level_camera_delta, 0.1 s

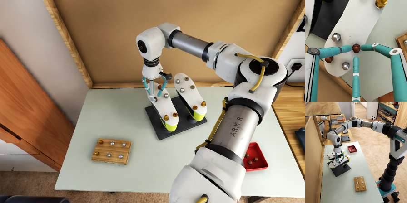R -36 652 541, 0 100 0, -93 0 -36, 25, tips 0 -18 199, 17 9 200, -17 10 200. Camera 852, -6 79 61, 100 7 0

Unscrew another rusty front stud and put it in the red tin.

R500516499t500500500i500500500m500500500
